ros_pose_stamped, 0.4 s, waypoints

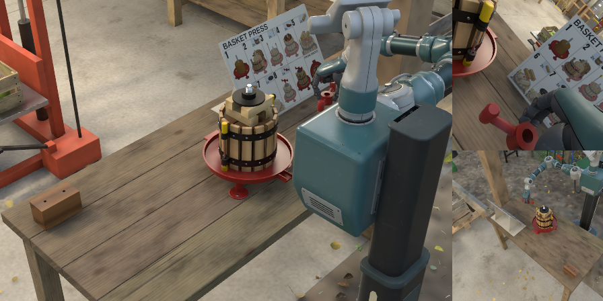R 459 -481 157, -1 1 -100, 94 35 -1, 31, tips 15 23 124, 24 68 126, 6 69 125, -10 42 56, -22 41 51. Base. Camera -572 988 1258, 57 -57 -59, -71 -71 0
pose: {position: {x: 0.4594, y: -0.4805, z: 0.1574}, orientation: {x: -0.570, y: -0.822, z: -0.001, w: 0.006}}
gripper: {position: 0.0307}
thumb: {thumb_x: 0.0147, thumb_y: 0.0228, thumb_z: 0.1243}
index: {index_x: 0.0243, index_y: 0.0683, index_z: 0.1257}
middle: {middle_x: 0.0057, middle_y: 0.0688, middle_z: 0.1252}
ring: {ring_x: -0.0103, ring_y: 0.0419, ring_z: 0.0562}
little: {little_x: -0.0218, little_y: 0.0414, little_z: 0.0509}
base: {forward: 0.0000, left: 0.0000, turn_left: 0.000}

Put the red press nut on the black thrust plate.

pose: {position: {x: 0.4815, y: -0.3664, z: 0.2567}, orientation: {x: -0.462, y: -0.887, z: -0.002, w: 0.009}}
gripper: {position: 0.0162}
thumb: {thumb_x: 0.0160, thumb_y: 0.0393, thumb_z: 0.1208}
index: {index_x: 0.0229, index_y: 0.0587, index_z: 0.1234}
middle: {middle_x: 0.0055, middle_y: 0.0611, middle_z: 0.1227}
ring: {ring_x: -0.0105, ring_y: 0.0421, ring_z: 0.0560}
little: {little_x: -0.0213, little_y: 0.0414, little_z: 0.0508}
base: {forward: 0.0001, left: -0.0002, turn_left: 0.000}
